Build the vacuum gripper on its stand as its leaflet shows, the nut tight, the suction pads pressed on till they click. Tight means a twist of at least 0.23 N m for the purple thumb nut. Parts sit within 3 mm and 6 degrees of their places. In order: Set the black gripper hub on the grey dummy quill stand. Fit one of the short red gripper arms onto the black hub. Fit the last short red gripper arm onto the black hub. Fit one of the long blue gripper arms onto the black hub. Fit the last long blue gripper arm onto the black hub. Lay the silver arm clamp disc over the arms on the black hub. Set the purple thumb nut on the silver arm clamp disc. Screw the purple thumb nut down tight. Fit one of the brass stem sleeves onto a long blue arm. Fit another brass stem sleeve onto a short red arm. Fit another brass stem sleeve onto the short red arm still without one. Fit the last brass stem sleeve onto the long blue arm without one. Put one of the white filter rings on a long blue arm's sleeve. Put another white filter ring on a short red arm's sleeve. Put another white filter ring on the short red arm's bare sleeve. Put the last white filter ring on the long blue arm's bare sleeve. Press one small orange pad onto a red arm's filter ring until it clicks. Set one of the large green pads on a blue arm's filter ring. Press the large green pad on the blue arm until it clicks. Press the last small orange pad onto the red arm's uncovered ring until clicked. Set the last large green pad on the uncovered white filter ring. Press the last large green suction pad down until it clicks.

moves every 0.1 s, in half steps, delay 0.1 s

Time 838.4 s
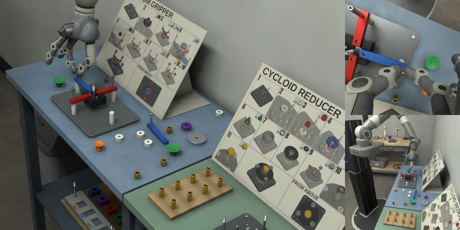C533 R436713636486598489419495559001t500487675i530597676m500512678r470607671e381571636

hold
Rt500512495i500499500m500479490r500501499
Rt500503499i500499500m500495498r500501500
R500502500t500499500i500501500m500501500r500501500
Rt500498500i500501500m500502500
Rt500497500m500503500
R499498502t500495500i500503498m500504500r500502499
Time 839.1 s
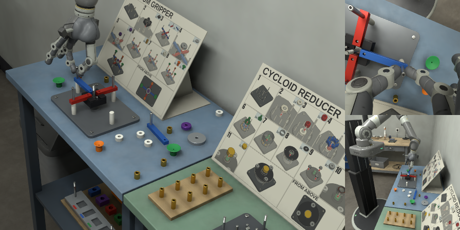C533 R436713636486598489419495559005t500485676i530597676m500514678r470607671e381571636

R500480500t500493500i500515491m500505500r500508495
R501460498t500495500i500517490r500514490
R501442498i500516490m500502500
R498434499i500514489r500509493
R498440499i500510492r500508493
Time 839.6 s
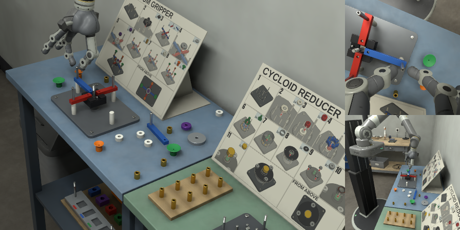C533 R436707636486598489419495559016t500479676i530611667m500519678r470615666e378566632

R500454500i500507494r500505496
R502476501r500504496
hold
R500500500i500501499
hold
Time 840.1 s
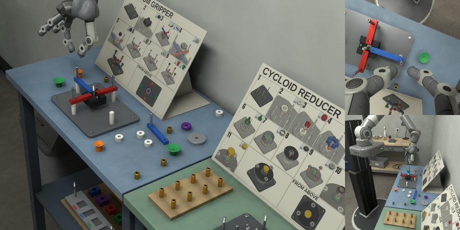C533 R436695636486598489419495559017t500479676i530624658m500519678r470623658e375560628

hold
hold
R502502501503500499500
R504502505504500500500
R506504506507500500500
R507506507510500499500
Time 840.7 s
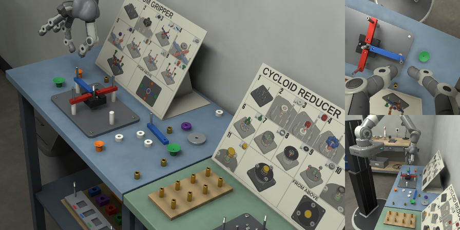C533 R437696637486599490419494559017t500479676i530624657m500519678r470624657e376560628

R509506508510500499500
R513506510513500498500
R516508512514500497500
R520508510515500495500
R524508510516502496500
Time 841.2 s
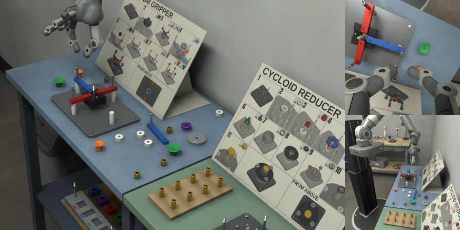C533 R440698640488599502419489558017t500479676i530624657m500519678r470624657e380558626

R529506511518502494500
R533504508519502493500
R534504506518502490500
R539502501517504487500e532486478
R544500497516504486500e537484474
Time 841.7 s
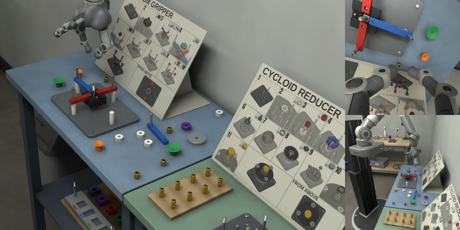C533 R449700643496598518419486557017t500479676i530624657m500519678r470624657e388556623

R547500491514504485500e536484475
R549500485510506483500e535486474
R551498477509508482500e534486471
R554496470507508481500e535486470
R553496460503510480500e533484469
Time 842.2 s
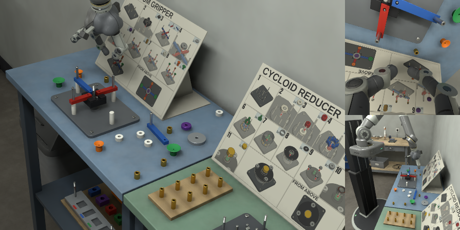C533 R463700639512595528421492560017t500479676i530624657m500519678r470624657e398553616

R551496454500510481500e533484466
R548496448497510482500e533486466
R547494442493512484500e531486465
R545494438492512486500e530486462
R544494436491512488500e531490460
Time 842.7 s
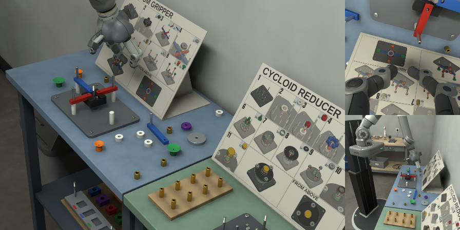C533 R477698625530592523427506568017t500479676i530624657m500519678r470624657e407549607

R542494434489512491500e529490459
R537494431486512492500e527490460
R531494430487512494500e525488459
R521492431487512499500e523488458
R514494431486512503500e521490459
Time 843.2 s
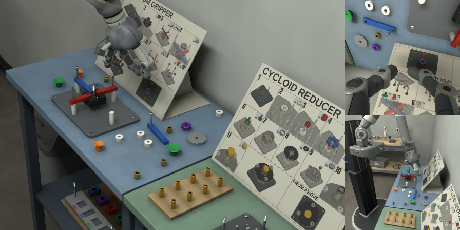C533 R488697606539592510436519575017t500479676i530624657m500519678r470624657e415546596

R506496433487512506500e516490458
R500496439489510507500e516492458
R493498442489510510500e513492459
R487498448490508513500e512492461
R483496455493508515500e511490460
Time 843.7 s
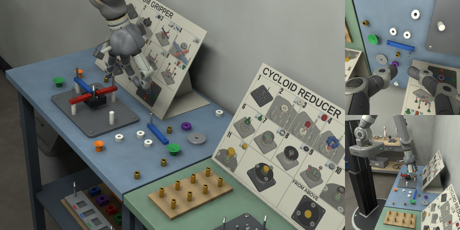C533 R488696589534594497442523578017t500479676i530624657m500519678r470624657e420543584

R480496460495506516500e508490460
R477496465498506515500e506492464
R476496471500506516500e505492465
R476494478501504517500e504494467
R475494483502502515500e502494471
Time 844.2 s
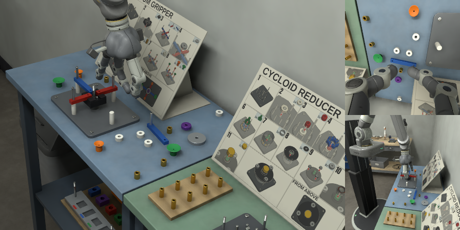C533 R481695578518598492444517581017t500479676i530624657m500519678r470624657e422540574

R478494486503502514500e501494472
R477494491504502512500e501496475
R481494493504502512500e499496478
R482494496505500510500e500496481
R485494498506500509500e500496481
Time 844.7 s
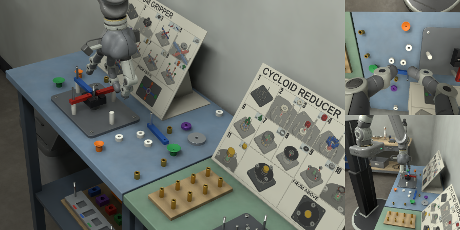C533 R475693575507600495444508582017t500479676i530624657m500519678r470624657e421539567

R487496499505500508500e500498484
R490496501505500508500e500500488
R492496502504500505500
R495496501502500504500
hold
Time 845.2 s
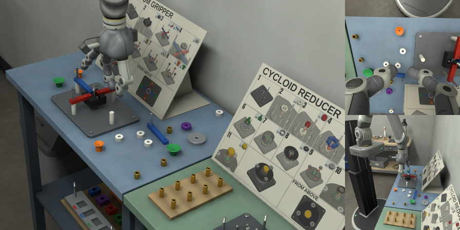C533 R471692576501600499443501582017t500479676i530624657m500519678r470624657e421538564

hold
hold
R507488504
R518478513
R541490529
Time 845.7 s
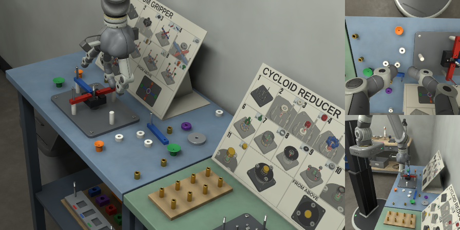C533 R472690576500600500443500582017t500479676i530624657m500519678r470624657e421538563

R562512545
R571536553502502501500
R569550552
R559564545
R550572537
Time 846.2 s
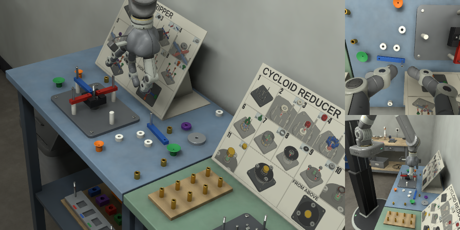C533 R489697589499600500444499583017t500479676i530624657m500519678r470624657e432547569

R535572526
R521564515
R510548506
R503530502
R500514500
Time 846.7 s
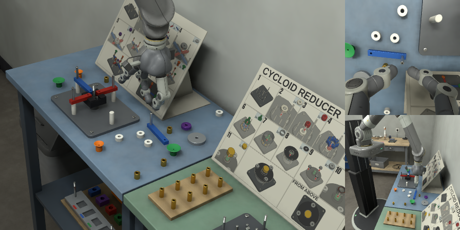C533 R496714594499600500444499583017t500479676i530624657m500519678r470624657e446562575

R498504499
hold
hold
R500514500
R498530499
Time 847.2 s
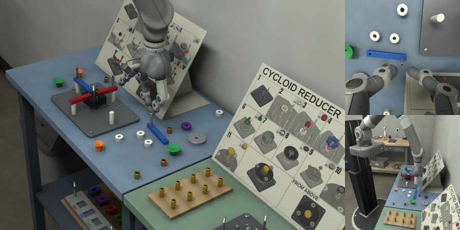C533 R496715594500600501444500583017t500479676i530624657m500519678r470624657e446563575

R498538499e514524516
R500536500e514524516
R500528500e512520507
R498520499e508514502
Re503506502
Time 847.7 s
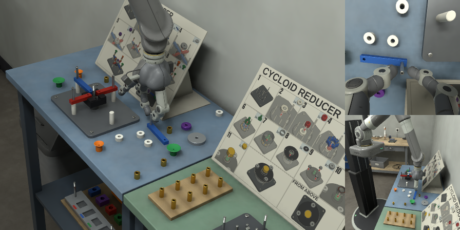C533 R496724594500600500444499583017t500479676i530624657m500519678r470624657e450569577

R500502500
hold
hold
Rt500505500m500495500
hold
Rm500495500
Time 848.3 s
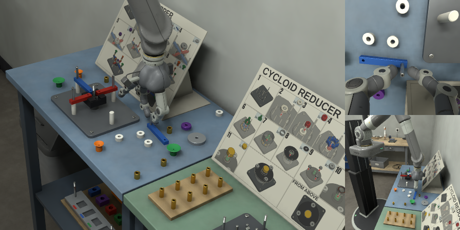C533 R496725594500600501444499583016t500479676i530624657m500519678r470624657e451570578

Rt500505500m500495500
Rt500505500m500495500
Rt500505500m500495500
Rt500503498i500499501m500493497r500499501
Rt500511495i500494505m500481491r500495505
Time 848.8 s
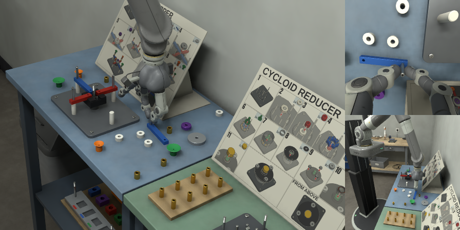C533 R496725594500600501444499583004t500485676i530624657m500513679r470624657e451570578

Rt500518491i500493506m500471484r500493506
Rt500519490i500492506m500470483r500493506
R500486500t500520490i500492506m500470483r500492506
R500462500i500492506r500492506
R496444500500512500500i500492505r500492506
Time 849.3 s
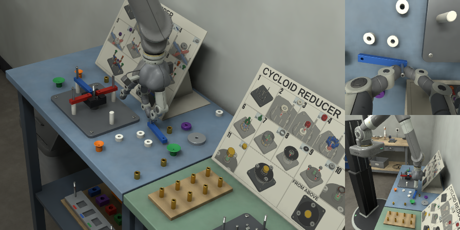C533 R496723594500600501444499583001t500486675i530614665m500511678r470615665e450569577

R488440500500532500500i500492505r500492505
R484448500500550500500i500492505r500493505
R479460499500564500500i500492505r500495503
R475468499502572501500i500492505r500496502
R475476499502574501500i500494503r500500499
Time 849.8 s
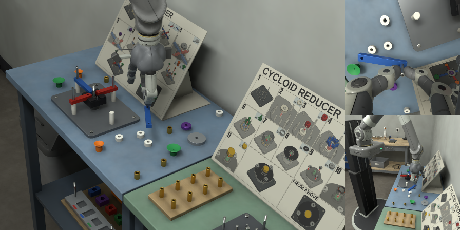C533 R492709594501600501483499599001t500486675i530602673m500511678r470604672e441558579

R475480499499574502500r500498501
R475484499499574502500r500495502
R474486500502574501500i500498501r500494503
R475488499500572500500
R475490499500572500500t500519491i500498501r500496502e467492534
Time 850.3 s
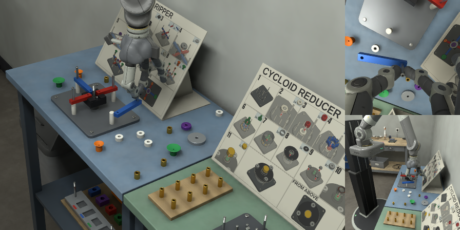C533 R485704594501600502553498585001t500486675i530596676m500511678r470599675e432552585

R476490502500574500500e467492534
R474490500500574500500e469492532
R475492499500574500500e470494531
R475494499500574500500e471498532
R475494499500572500500e470498533
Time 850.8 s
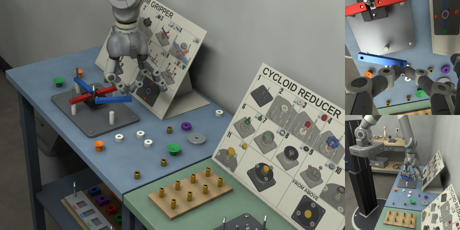C533 R478702594503600501596497529001t500486675i530595676m500511678r470596676e424550593

R477496500500572500500e469500535
R475496499500574500500
R474496500500574500500
R474498500498572499500
R478502501498568499500
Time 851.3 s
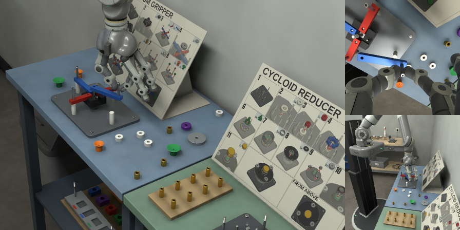C533 R471701593503600499591497459001t500486675i530595676m500511678r470596676e415550602

R481506500500558500500
R487510499500542500500
R492514498500526500500
R494514499500514500500
hold
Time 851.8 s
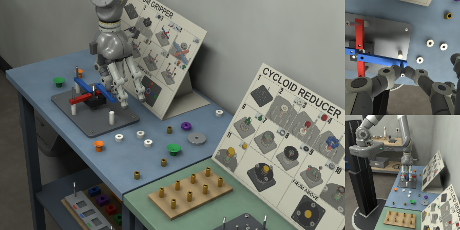C533 R467703593503600497566496425001t500486675i530595676m500511678r470596676e411553610

hold
R500498500500500500500
hold
hold
R500502500500498500500
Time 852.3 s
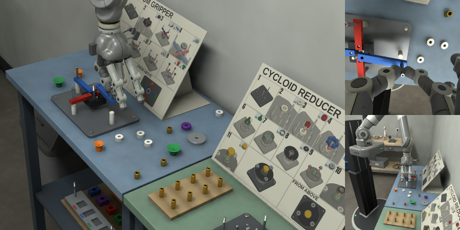C533 R467704593503600497565496424001t500486675i530595676m500511678r470596676e411553610

R500506500499496497500
R499508502498494496500
R499508502498492496500
R499508502498492496500
R499508502498492496500
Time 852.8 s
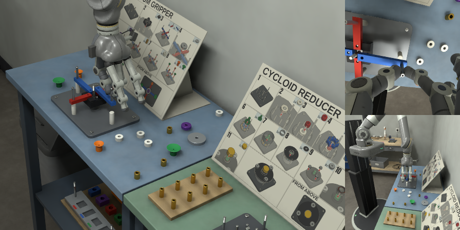C533 R467706594505600496569493428001t500486675i530595676m500511678r470596676e411554611

R498508503497494498500
R499508502497496498500
R502508501
R500508500501498498500
R500508500
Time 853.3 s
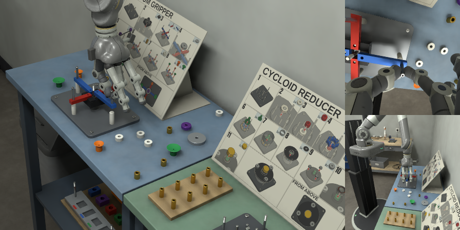C533 R467708594507600493572490431001t500486675i530595676m500511678r470596676e411555612

R500508500
R500510500
R500510500502500501500
R500508500
R500508500503500502500e509508501
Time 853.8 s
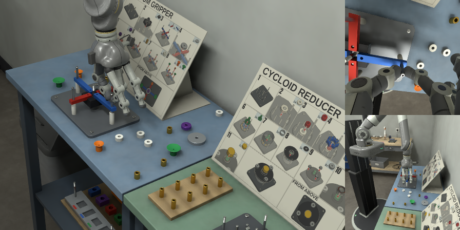C533 R467711594507600495572491431001t500486675i530595676m500511678r470596676e414556611

R500508500503500502500e513508498
R501510498503500502500e516504493
R501508498e513504494
Re507502497
R500500500
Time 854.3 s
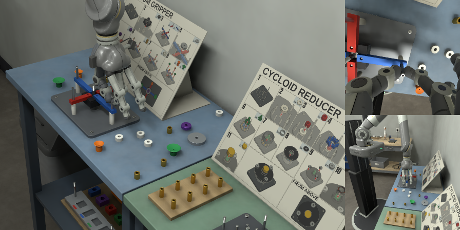C533 R467713594506600497572494431001t500487675i530595676m500511678r470596676e417558611

hold
hold
hold
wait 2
R498500499
R497500498
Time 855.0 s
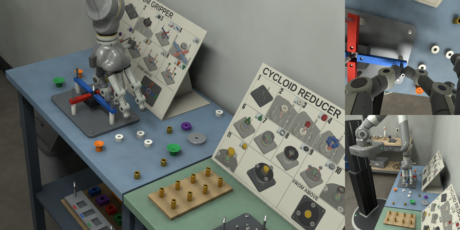C533 R467713594506600497572493431001t500486675i530595676m500511678r470596676e417557611

hold
hold
hold
Rt500510496m500484493
Rt500499500m500499500
R500498500t500498500m500501500
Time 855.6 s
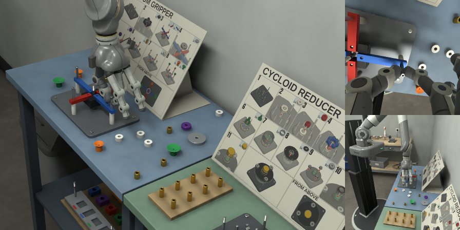C533 R467713594506600497572493431002t500486675i530595676m500512678r470596676e417557610

Rt500497500m500502500
Rt500497500m500503500
R500498500t500495500i500508496m500506500r500508496
R500482500i500517491r500517490
R498462499i500521487r500522486
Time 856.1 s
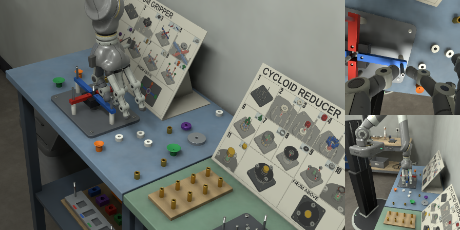C533 R467712594506600497572494431012t500481675i530599675m500517678r470600674e417557610

R498448499i500518487
R500444500499500502500r500512491
R502454501i500508493r500508494
R500470500i500508493
R498486499r500503498
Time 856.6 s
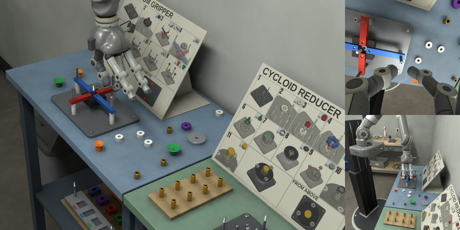C533 R467699594506600497572494431017t500479675i530617664m500519678r470623658e407550609

R500496500t500499501i500507494
Ri500503497
Ri500505496r500501499
Ri500505496m500501500r500502498
Rt500490504i500505496m500510503
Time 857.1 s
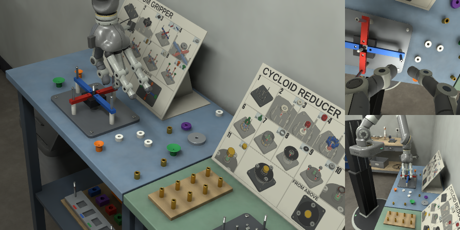C533 R467698594505600496572494431018t500478676i530620661m500519678r470623659e406549608

Rt500467507i500503497m500533506
Rt500443503m500551503r500503497
Rt500444497m500554497
Rt500456493i500503497m500541494
Rt500477494
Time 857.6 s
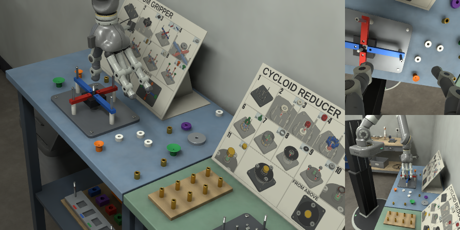C533 R467698594505600496572494431128t500424681i530622660m500575682r470623659e406549608

Rt500489496m500509497
hold
R503496499t500502499i500503497m500497500r500502498
R511484497500496500500t500511499m500488500
R521474496500488500500
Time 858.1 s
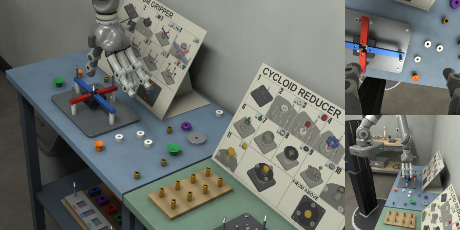C533 R467697594505600496573494432152t500411677i530622660m500588679r470622659e406549608

R535478493499480502500t500509499m500490499
R548490490501476503500t500508499m500490499
R554500488501474503500t500507500m500489500
R553504486502474501500t500507500m500488500
R549506488502474501500t500507500m500488500
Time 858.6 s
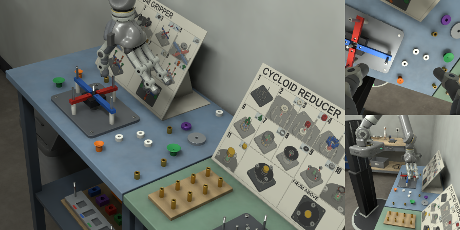C533 R479694591504600498586495448120t500425676i530621660m500568678r470622660e411549604

R551508489500474500500t500507500m500488500
R551512489500474500500t500508500m500488500e540524492
R551512489502474501500t500508500m500488500
R552512487502474501500t500509499m500488495
R552514487500474500500t500509500m500488490
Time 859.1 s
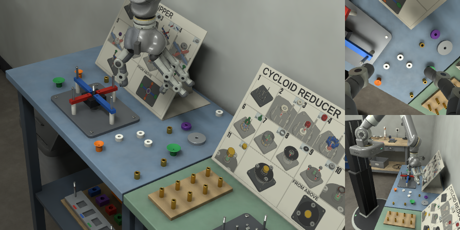C533 R493697588503600499596497472091t500435676i530621660m500550678r470622660e423554601

R549516488500476500500t500510500m500493493
R548516490500476500500t500510500m500496493
R549518488500474500500t500510499
R548520490500474500500t500511493
R548520490502476501500t500512488
